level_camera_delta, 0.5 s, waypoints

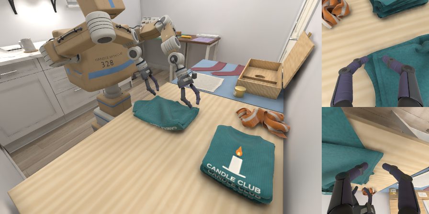R -36 416 766, 44 89 -14, 33 -1 95, 33, tips 0 -25 146, 0 25 147. L 159 412 621, 36 79 -49, -79 -1 -61, 33, tips 0 25 146, 0 -24 147. Base. Camera 468, -1 57 82, 100 1 0

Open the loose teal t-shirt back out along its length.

R503503504499500500501i500500500 L502503497500500499500t500500501i500500500
